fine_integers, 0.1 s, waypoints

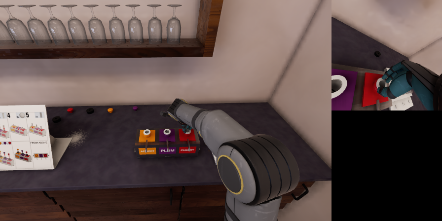R 521 37 149, 0 0 -100, 77 -64 0, 21, tips 13 22 104, 18 55 105, 3 56 105. Base. Camera 25 156 662, 78 -3 -63, -4 -100 0
52108,3720,14858,-28457,-13251,-54,2069,1269,2247,10433,1795,5534,10547,341,5617,10506,0,0,0

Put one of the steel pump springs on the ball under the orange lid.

52061,2996,16827,-28458,-13249,-56,2888,1269,1847,10433,1794,6018,10547,341,6007,10505,-35,-43,0
